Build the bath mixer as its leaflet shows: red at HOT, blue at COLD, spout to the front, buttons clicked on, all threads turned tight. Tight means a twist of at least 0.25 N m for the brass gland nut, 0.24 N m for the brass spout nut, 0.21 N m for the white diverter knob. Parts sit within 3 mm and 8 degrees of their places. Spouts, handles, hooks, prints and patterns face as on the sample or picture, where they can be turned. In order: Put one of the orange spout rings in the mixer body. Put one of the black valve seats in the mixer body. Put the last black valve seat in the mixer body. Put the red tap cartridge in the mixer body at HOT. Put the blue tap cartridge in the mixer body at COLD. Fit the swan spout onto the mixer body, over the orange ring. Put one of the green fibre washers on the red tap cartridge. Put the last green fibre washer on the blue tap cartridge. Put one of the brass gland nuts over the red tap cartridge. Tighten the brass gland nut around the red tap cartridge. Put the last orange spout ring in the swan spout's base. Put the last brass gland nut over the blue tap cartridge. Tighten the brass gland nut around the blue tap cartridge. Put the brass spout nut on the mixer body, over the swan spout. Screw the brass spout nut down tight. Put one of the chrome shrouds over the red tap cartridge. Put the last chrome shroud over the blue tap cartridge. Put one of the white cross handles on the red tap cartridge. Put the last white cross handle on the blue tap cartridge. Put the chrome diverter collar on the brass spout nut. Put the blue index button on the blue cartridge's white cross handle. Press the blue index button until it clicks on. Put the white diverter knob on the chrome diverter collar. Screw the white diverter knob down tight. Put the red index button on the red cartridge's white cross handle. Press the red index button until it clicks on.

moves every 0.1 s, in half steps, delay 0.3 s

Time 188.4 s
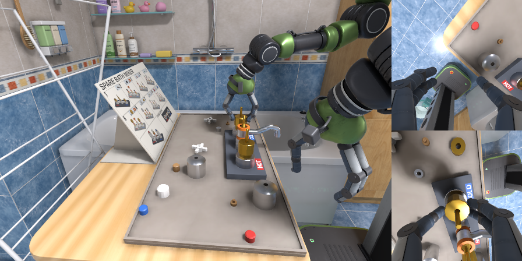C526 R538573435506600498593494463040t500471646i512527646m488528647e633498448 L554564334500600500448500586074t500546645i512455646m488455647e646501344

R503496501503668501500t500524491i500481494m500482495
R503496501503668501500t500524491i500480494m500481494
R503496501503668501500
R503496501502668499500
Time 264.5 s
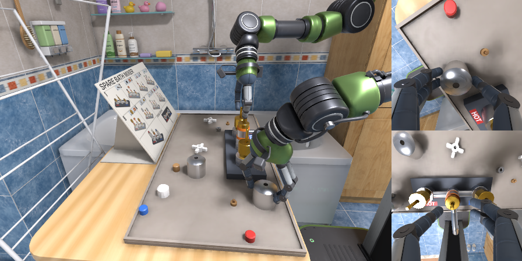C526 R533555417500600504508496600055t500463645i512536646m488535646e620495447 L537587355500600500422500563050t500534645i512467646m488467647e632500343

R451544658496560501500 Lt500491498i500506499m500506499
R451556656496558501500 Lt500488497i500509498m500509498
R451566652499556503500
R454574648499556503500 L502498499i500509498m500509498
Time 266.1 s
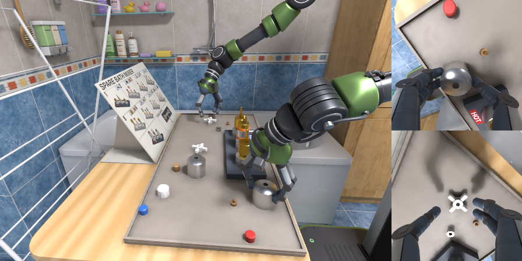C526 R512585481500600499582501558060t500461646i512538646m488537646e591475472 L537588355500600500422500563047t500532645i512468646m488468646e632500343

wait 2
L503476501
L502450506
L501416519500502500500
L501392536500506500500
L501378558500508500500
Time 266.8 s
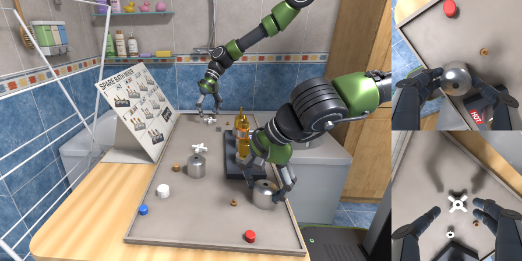C526 R512585481500600500582501558060t500461646i512538646m488537646e591475471 L537586355500600500422500563047t500532645i512468646m488468646e633500343

L501374575500510500500
L499378592500512500500
L499382603500514500500
L498390612500514500500
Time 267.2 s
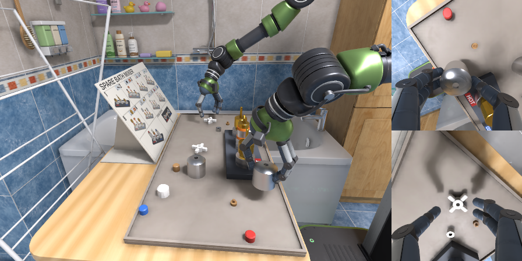C526 R512585481500600500582501558060t500461646i512538646m488537646e591475471 L537571360500600500424500565047t500532645i512468646m488468646e636501343

L498396617500514500500
L497412610502514499500
L499430599502514499500
L500460573
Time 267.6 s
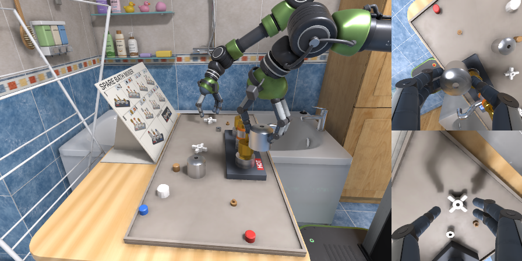C526 R512585481500600500582501558060t500461646i512538646m488537646e591475471 L536554376499600499429500570047t500532645i512468646m488468646e633500345

L503488546
L502502523500504500500
hold
hold
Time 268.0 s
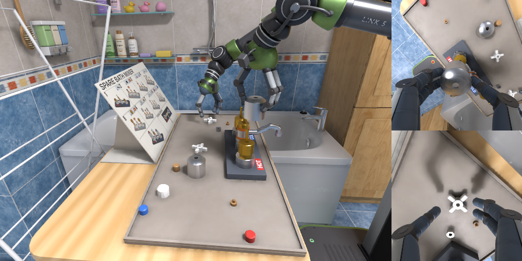C526 R512585481500600499582501558060t500461646i512538646m488537646e591475471 L536544390499600500433500575047t500532645i512468646m488468646e628500347

L502500499502500499500
hold
hold
hold
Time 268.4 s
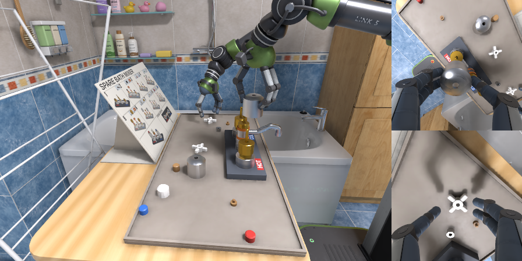C526 R512585481500600499582501558060t500461646i512538646m488537646e591475471 L536544392500600500434500575047t500532645i512468646m488468646e628500348

hold
hold
L501498497
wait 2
L493508488498500501500
L486520480
L482542477
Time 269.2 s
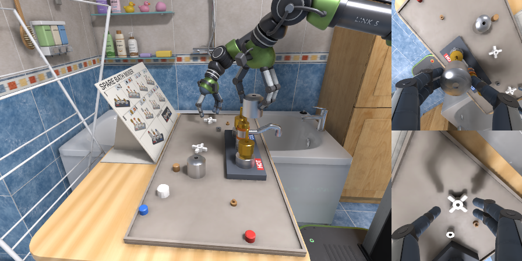C526 R512585481500600499582501558060t500461646i512538646m488537646e591475471 L536545392500600500434500575047t500532645i512468646m488468646e628500348

L484558480498500501500
L489568487
L495572493
L500566496
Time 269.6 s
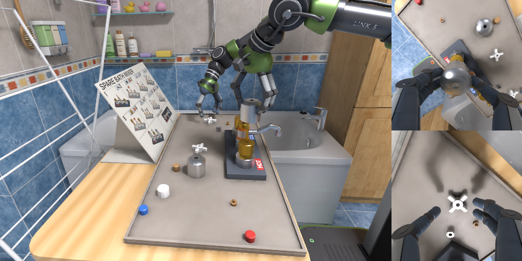C526 R512585481500600499582501558060t500461646i512538646m488537646e591475471 L533550390500600499434500575047t500532645i512468646m488468646e627500348

L502558499
L504546499
L502538499
L504540499
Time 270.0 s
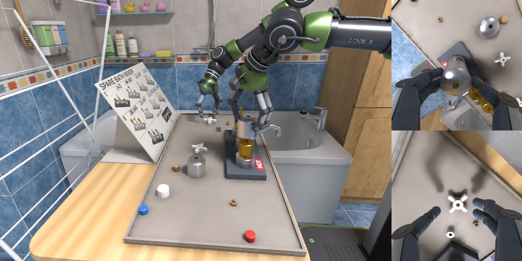C526 R512585481500600499582501558060t500461646i512538646m488537646e591475471 L532560389500600499434501575047t500532645i512468646m488468646e626499348

L504546499
L504552499
L503554497
L501546497
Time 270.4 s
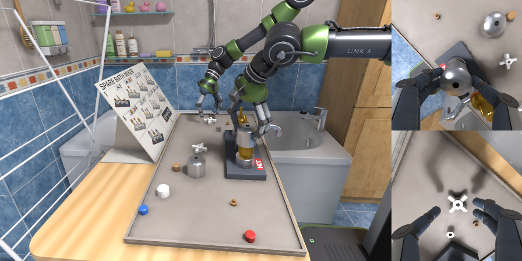C526 R512585481500600499582501558060t500461646i512538646m488537646e591475471 L533567389500600499434501575047t500532645i512468646m488468646e626499348

L501534497
hold
hold
hold
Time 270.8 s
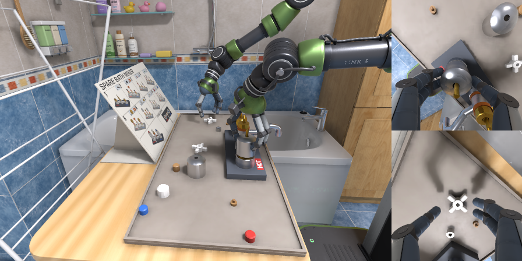C526 R512585481500600499582501558060t500461646i512538646m488537646e591475471 L533574389500600499434501575047t500532645i512468646m488468646e624499348

hold
Lt500492499i500507498m500506499
Lt500497500i500502500m500502500
L501498497t500501500i500499500m500499500
L501494497t500502500i500498500m500498500
L501474497t500503500i500497500m500497500
L497450499t500504500i500496500m500496500
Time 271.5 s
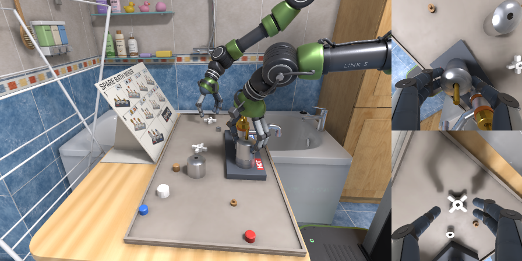C526 R512585481500600499582501558060t500461646i512538646m488537646e591475471 L533575389500600499434501575048t500533645i512468646m488468646e624499348

L475426497t500511500i500489500m500489500
L447418495
L404440490
L372472485
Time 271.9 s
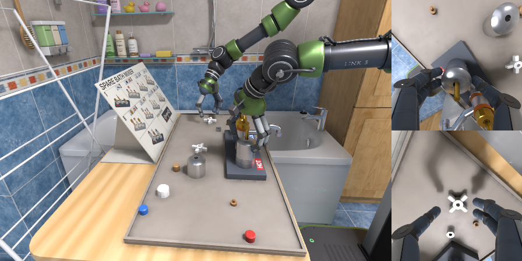C526 R512585481500600499582501558060t500461646i512538646m488537646e591475471 L532571389500600499434501575056t500537645i512464646m488464646e625499348

L352510482
L350536483
L370554486
L401564487
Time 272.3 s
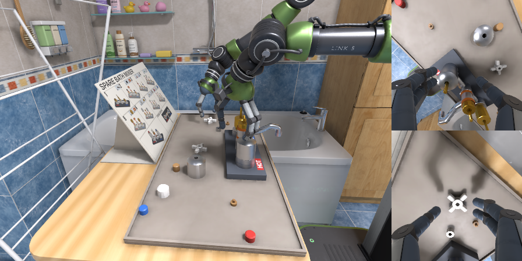C526 R512585481500600499582501558060t500461646i512538646m488537646e591475471 L518563387500600499434501575073t500546645i512456646m488456646e610495351

L441560491501500502500
L471550492
L493532494
hold
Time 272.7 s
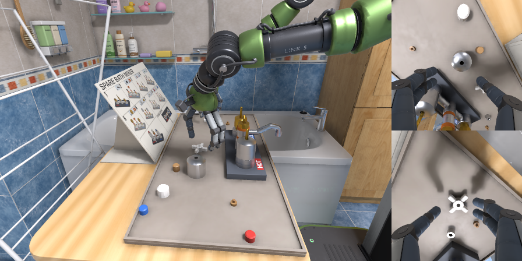C526 R512585481500600500582501558060t500461646i512538646m488537646e591475471 L498572386501600499434501575073t500546645i512456646m488455646e587483355

hold
hold
L502498499
hold
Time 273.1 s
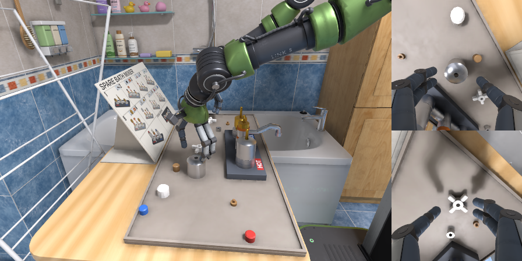C526 R512585481500600499582501558060t500461646i512538646m488537646e591475471 L496577385500600499434501575073t500546645i512456646m488455646e582480355

hold
hold
hold
Re504504499
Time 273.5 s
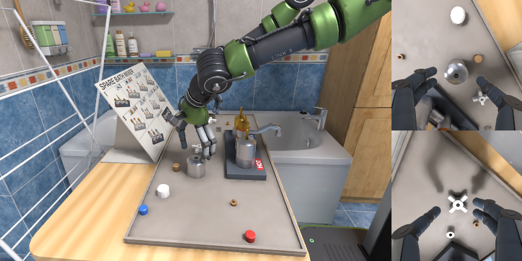C526 R512585481500600499582501558060t500461646i512538646m488537646e591475471 L496577385500600499434500575073t500546645i512456646m488455646e582479356

Re511516496 L504496499
Re519526495
R504494499e523534493 Le504516499
Re527540492 Le507522497
Re527546492 L504496499e510530498
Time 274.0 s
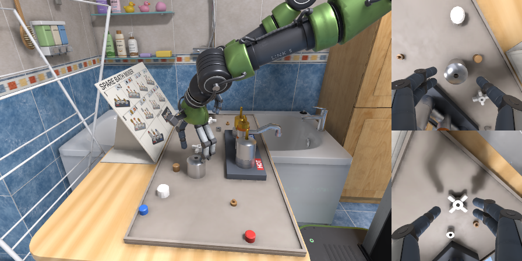C526 R512585481500600499582501558060t500461646i512538646m488537646e593477471 L496577385500600499434500575073t500546645i512456646m488455646e583480355

Re529550491 Le512536498
Re527552492 Le514540497
Re527554492 Le514544497
Re525556493 Le514548497
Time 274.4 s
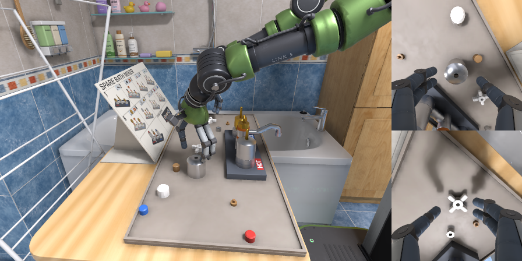C526 R512585481500600499582501558060t500461646i512538646m488537646e598484469 L496577385500600499434500575073t500546645i512456646m488455646e585485355

R504496499e523558493 Le514552497
Re521560494 L502496499e512554498
Re521562494 Le512556498
Re518564495 Le510558498
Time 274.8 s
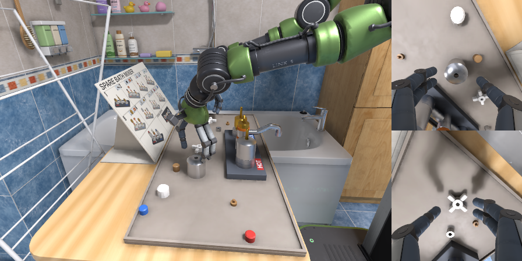C526 R512585481499600500582501558060t500461646i512538646m488537646e603493468 L496577385500600499434500575073t500546645i512456646m488455646e588493354

Re516566496 Le510560498
Re513566495 Le507562497
Re511566496 Le506562498
Re509566496 Le504562499
